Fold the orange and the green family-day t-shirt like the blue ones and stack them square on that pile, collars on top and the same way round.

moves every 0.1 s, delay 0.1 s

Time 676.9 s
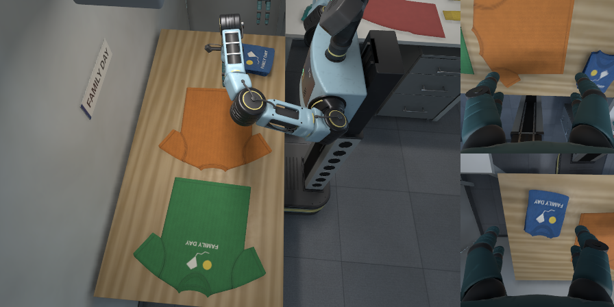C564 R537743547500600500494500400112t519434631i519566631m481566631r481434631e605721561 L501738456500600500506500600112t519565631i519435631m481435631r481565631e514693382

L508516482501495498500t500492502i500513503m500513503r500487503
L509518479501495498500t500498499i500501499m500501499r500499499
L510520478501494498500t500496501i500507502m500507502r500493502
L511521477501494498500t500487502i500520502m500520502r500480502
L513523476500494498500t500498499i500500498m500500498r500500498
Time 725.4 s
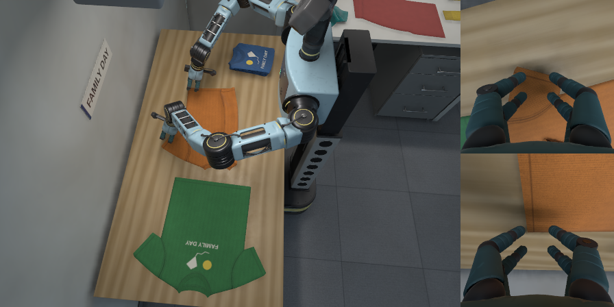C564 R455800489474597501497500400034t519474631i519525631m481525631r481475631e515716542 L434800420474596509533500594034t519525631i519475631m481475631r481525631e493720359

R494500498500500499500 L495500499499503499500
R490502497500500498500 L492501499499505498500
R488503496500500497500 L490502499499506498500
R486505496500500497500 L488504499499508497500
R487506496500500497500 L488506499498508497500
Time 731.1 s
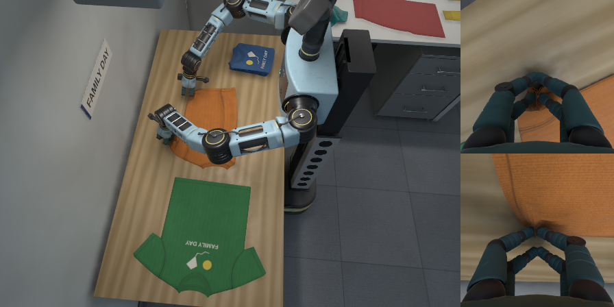C564 R448808485480598501496500400000t518490629i519505627m481505627r481495627e508721533 L430805420483598511552500585000t519504631i519495632m481492630r481508630e492724365

R507490500500500504500 L511479498502494504500
R508491500500500504500 L513480496502492505500
R509491500500500504500 L515480496503492505500
R510491500500500504500 L516481496503492505500
R510491500500500505500 L518482497503492505500e506486482
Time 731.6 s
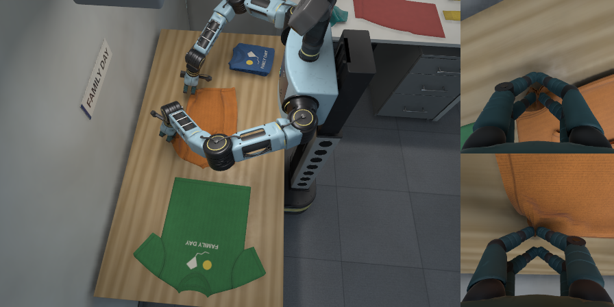C564 R451805485475597501496500400000t518490629i519505627m481505627r481495627e510719537 L434797419476596512545500589000t519504631i519495632m481492630r481508630e494719357

R511492500500500505500 L519483497503492506500
R511492500500500505500 L521483497502492506500
R512492500500500505500 L522485496502492506500
R513493500500500504500 L524486496502492506500
R513494499500500504500 L525489496503492506500
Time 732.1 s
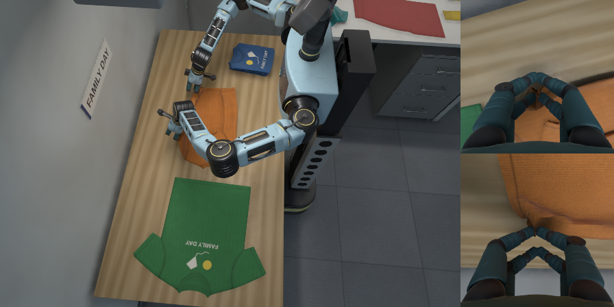C564 R454801485469595501496500400000t518490629i519505627m481505627r481495627e513717540 L441791418467594512535500594000t519504631i519495632m481492630r481508630e497714349

R513495500500500504500 L526491496503492507500
R513495500501500505500 L527492497502492507500
R513496500501500505500 L527493497502492507500
R514497500501500505500 L528495497502492508500
R514498500500500505500 L528497497502492508500
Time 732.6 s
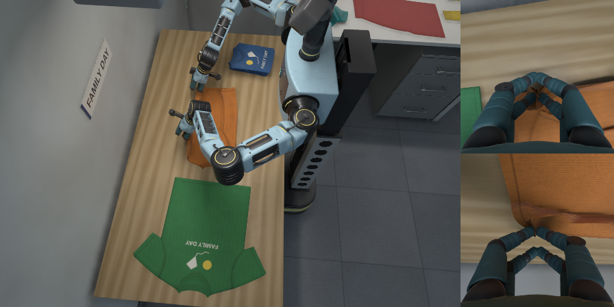C564 R459799485463593502496500400000t518490629i519505627m481505627r481495627e516716544 L450787416457590511524500597000t519504631i519495632m481492630r481508630e500713343

R514499500500500504500 L529499497501492508500
R514500500500500504500 L528501497501492508500e502504497
R513501500500500504500 L528503497501492508500e501506499
R513501500500500505500 L528504497501492508500e499507503
R513501500500500505500 L528505497501491507500
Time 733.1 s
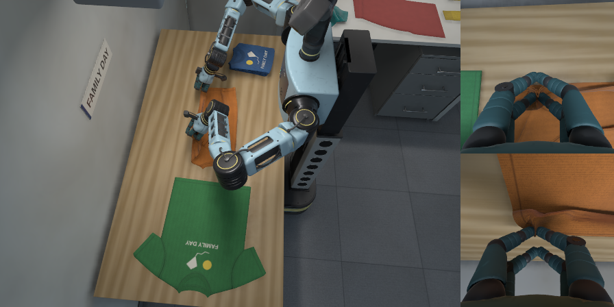C564 R464799485457590502496500400000t518490629i519505627m481505627r481495627e519717546 L461786415446584507514500599000t519504631i519495632m481492630r481508630e502714340

R513501499500500505500 L527506497500491508500
R512502500500500504500 L526507497500492508500
R511502500500500504500 L525509497500492508500
R511503500500500503500 L524511498500492508500
R510503500500500503500 L523511498500492508500
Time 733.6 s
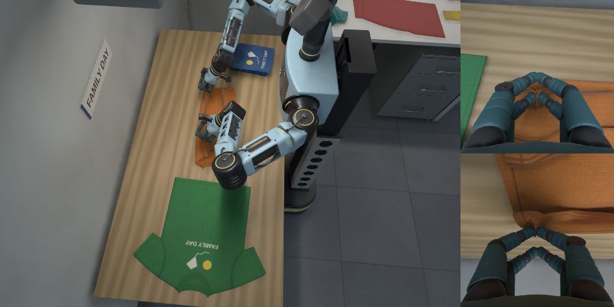C564 R468800485452588502496500400000t518490629i519505627m481505627r481495627e521719548 L471789414437578501502500600000t519504631i519495632m481492630r481508630e501719342

R510503500500500503500 L522512498500492508500
R509503500501500503500 L520511498500492508500
R508503500501500503500 L519512498499492507500e493517521
R508504499500500503500 L518512499499493507500e490510526
R507504499500500503500 L517513499499493507500e487504531
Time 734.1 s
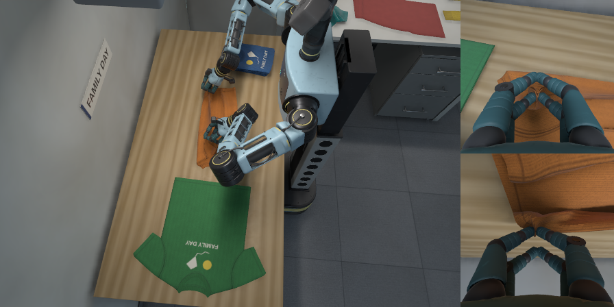C564 R472801485448585502496500400000t518490629i519505627m481505627r481495627e522721549 L479793413429570494491500600000t519504631i519495632m481492630r481508630e499727348

R507505499 L514512499499493507500e488503532
L510509499e491500525
R503501500500500501500 Le495499514
hold
hold
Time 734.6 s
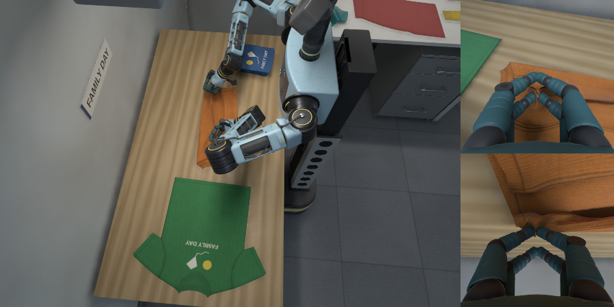C564 R474803485446584502496500400000t518490629i519505627m481505627r481495627e523722549 L484797413425564487483500599000t519504631i519495632m481492630r481508630e495728358

hold
Rt500519490i500475483m500476484r500524484 Li500538470m500534476r500466476
Rt500517492i500478487m500479487r500521487 Lt500483489i500530479m500527484r500474484
Rt500515493i500480489m500482489r500518489 Lt500497497i500510493m500510496r500490496
Rt500513495i500482491m500483491r500516491 Lt500507500i500495498m500497501r500503501
Rt500512495i500484492m500485492r500515492 Lt500508500i500492499m500495501r500505501
Rt500511496i500486493m500487494r500513494 Li500493500m500494501r500505501
